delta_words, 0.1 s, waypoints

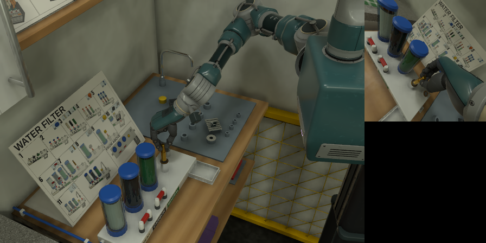R -71 825 881, -4 100 -4, -100 -4 -5, 0, tips 16 38 124, 24 57 126, 6 48 125, -10 43 56, -22 42 51. Base. Camera 962, -1 64 77, 100 2 0

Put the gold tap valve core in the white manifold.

R right 1 down 8 near 1 tipaway 0 close 1t503508498i498490496m500501500r500500500l501498502 B500500500
